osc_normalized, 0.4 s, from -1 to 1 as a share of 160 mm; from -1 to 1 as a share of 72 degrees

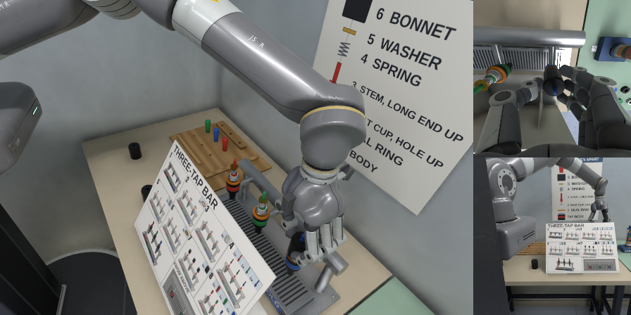R 706 -308 217, 2 -6 -100, 29 -95 7, 36, tips 0 -28 176, 30 22 177, 0 32 179, -30 22 176. Camera 473 -584 703, 22 73 -65, 97 -24 6

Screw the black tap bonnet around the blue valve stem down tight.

[0.008, 0.002, 0.000, -0.001, -0.001, -0.551, 0.72, 0.000, -0.026, 0.009, 0.000, 0.013, 0.003, 0.000, 0.006, 0.000, 0.000, 0.009, 0.007]
